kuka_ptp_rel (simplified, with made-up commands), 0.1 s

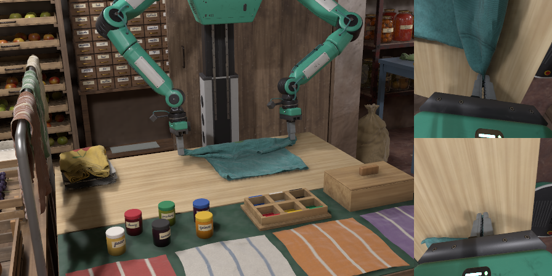R joints 64 41 -123 88 -132 37 -20, 502 -284 812, 18 3 -98, -98 -12 -18, 3. L joints 50 36 -106 94 36 -57 -2, 450 184 811, 17 3 -99, -98 -11 -17, 5. Torso joints 888. Base. Camera 2259 -485 1462, -93 16 -32, 18 98 -4

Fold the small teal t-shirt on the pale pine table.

R: PTP_REL {A1 0.03, A2 0.00, A3 -0.03, A4 -0.05, A5 0.18, A6 -0.10, A7 -0.14}
R: GRIP(34.4)
L: PTP_REL {A1 0.01, A2 0.00, A3 0.01, A4 -0.02, A5 0.08, A6 0.06, A7 -0.06}
L: GRIP(34.1)
